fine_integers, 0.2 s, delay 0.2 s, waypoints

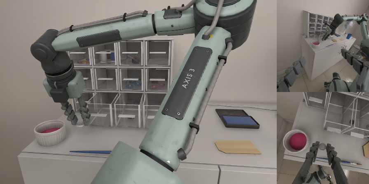R 477 -349 80, 29 -28 -91, -71 -71 0, 27. L 465 37 204, 7 -95 -32, -90 -20 40, 116. Camera -42 -172 339, 75 -58 -33, -62 -79 -2
47661,-34892,7972,27085,-11224,5753,2656,46484,3671,20419,17027,-10083,8125,11600

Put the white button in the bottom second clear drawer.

48757,-37226,11797,27060,-11230,5652,1535,46491,3662,20406,17036,-10081,8125,11600
